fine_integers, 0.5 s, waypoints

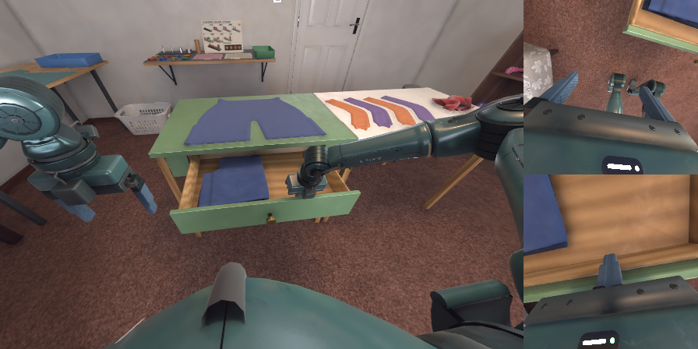R 481 -198 86, 27 -1 -96, 1 -100 1, 0. L 359 240 261, 1 0 -100, 0 -100 0, 110. Base. Head -9 43. Camera 112 -12 556, 72 -11 -68, -15 -99 0
48051,-19796,8563,31054,98,4325,0,35934,24023,26136,-31381,12,-98,11000,0,0,0,-1489,7520

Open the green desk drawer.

46028,-19826,8420,31068,135,4048,1,35885,24020,26167,-31380,13,-114,11000,0,2,1,-1491,7521
